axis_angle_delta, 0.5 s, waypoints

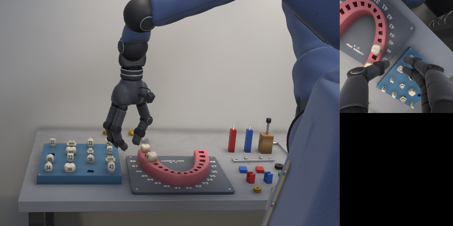R 592 -507 907, 0 -1 -100, 49 87 0, 33, tips 0 -28 176, 15 26 178, -15 27 178. Base. Camera 95 777 1420, 27 -92 -30, -95 -31 7

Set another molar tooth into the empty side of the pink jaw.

position: 10.4 7.8 -0.1; rotation: 0.00 -0.01 1.00 39.7; gripper: 3.3; thumb: 0.0 0.0 0.0; index: 0.0 0.1 0.0; middle: 0.0 0.0 0.0
base: 0.0 0.0 0.0
